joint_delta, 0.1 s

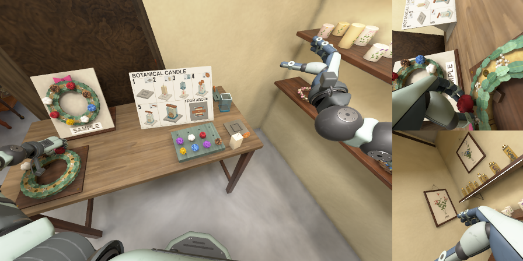R joints 143 65 44 130 -8 58 -6, 553 -206 499, 80 60 0, 55 -74 39, 81, tips 13 -10 103, 18 89 104, 3 90 105, -11 90 102. L joints 126 64 -27 66 -33 -9 -86, 435 678 71, 20 45 -87, -92 39 -1, 32, tips 13 -14 105, 21 -59 106, 5 -58 106, -9 -36 47. Torso joints 766. Base. Camera 129 10 674, 63 7 -77, 11 -99 0

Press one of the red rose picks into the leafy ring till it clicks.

R499498500499500501500500 L496502503498500498500501t500500499i500500500m500498500r500500500
